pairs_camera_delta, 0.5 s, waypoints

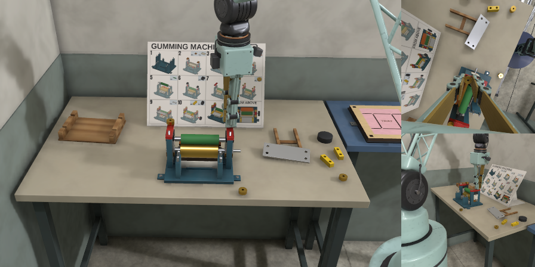R 88 -49 1260, 0 84 55, 19 54 -82, 22. Base. Camera 1627, 1 -84 -55

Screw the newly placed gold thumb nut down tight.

position x=+0 y=-1 z=+0 rotation rx=-0.4 ry=+39.2 rz=+25.6 grip=-9 | base forward=+0 left=+0 turn_left=+0.0
